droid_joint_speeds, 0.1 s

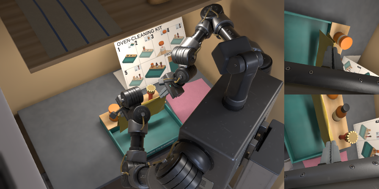R joints 81 43 -106 136 -68 -47 105, 429 -227 1020, 44 15 -89, 86 -36 36, 2. L joints 29 -5 -51 100 28 -106 93, 512 -32 1017, 35 -11 -93, 86 -36 36, 2. Torso joints 900. Base. Camera -112 699 2306, 37 -52 -77, -81 -59 1

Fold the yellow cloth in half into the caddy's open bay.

[-0.03, 0.07, 0.01, 0.02, 0.05, -0.02, -0.08, 1.00, 0.03, -0.01, -0.06, -0.02, 0.00, -0.01, 0.06, 1.00, 0.000, 0.000, 0.000, 0.00]
